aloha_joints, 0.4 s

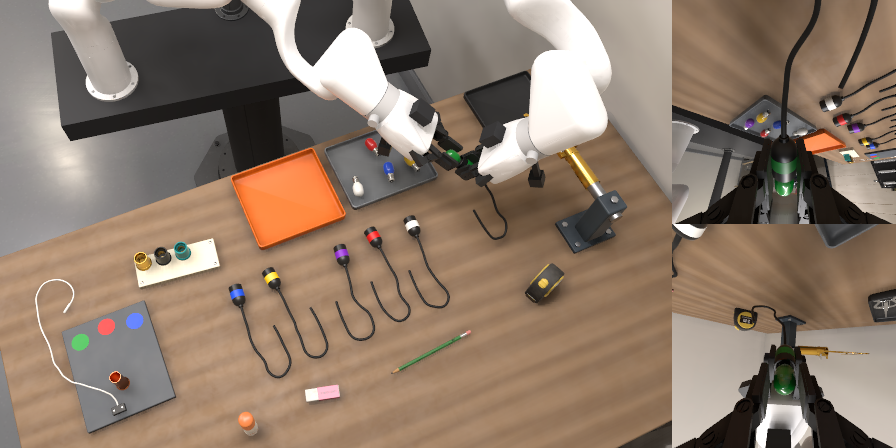R joints 66 51 -22 68 72 10 117, 600 302 161, 51 69 -52, -83 55 -8, 31. L joints -28 45 30 60 5 100 53, 630 344 144, -30 -43 -85, 81 -58 1, 25. Camera 1182 -100 1195, -42 14 -90, 27 96 2
[-0.481, 0.781, 0.524, 1.039, 0.080, 1.742, 0.921, 0.28, 1.157, 0.889, -0.382, 1.181, 1.256, 0.181, 2.039, 0.35]

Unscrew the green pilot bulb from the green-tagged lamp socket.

[-0.481, 0.781, 0.524, 1.039, 0.080, 1.743, 0.921, 0.00, 1.159, 0.891, -0.383, 1.181, 1.255, 0.179, 2.038, 0.19]
